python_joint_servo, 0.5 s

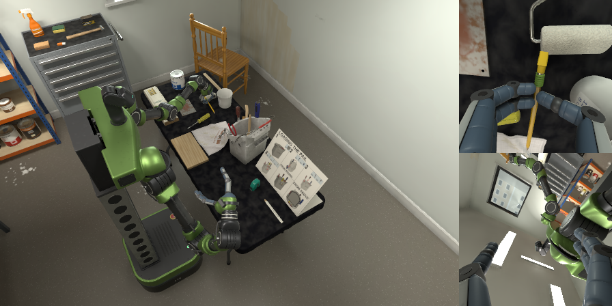R joints 72 32 123 -45 84 46, 255 -386 543, -6 100 5, -83 -2 -55, 122, tips 0 -70 145, 12 69 147, -12 69 146. L joints 33 48 49 24 -64 140, 701 573 56, 1 2 -100, 100 -4 1, 0, tips 0 10 128, 12 -8 131, -12 -8 130. Torso joints 497. Base. Camera -23 -1033 1565, 32 56 -77, 87 -50 -1
right.servo_j([1.255, 0.555, 2.150, -0.788, 1.458, 0.796])
right.gripper.move(0.122)
right.move_thumb(0.000, -0.070, 0.145)
right.move_index(0.012, 0.069, 0.147)
right.move_middle(-0.012, 0.069, 0.146)
left.servo_j([0.573, 0.842, 0.850, 0.418, -1.109, 2.449])
left.gripper.move(0.000)
left.move_thumb(0.000, 0.010, 0.128)
left.move_index(0.012, -0.008, 0.131)
left.move_middle(-0.012, -0.008, 0.130)
torso.move(0.497)
base.move(0.000, 0.000, 0.000)

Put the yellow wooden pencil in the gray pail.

right.move_index(0.012, 0.068, 0.147)
left.servo_j([0.573, 0.844, 0.865, 0.415, -1.126, 2.457])
left.move_thumb(0.000, 0.005, 0.125)
left.move_index(0.012, -0.001, 0.127)
left.move_middle(-0.012, 0.000, 0.126)
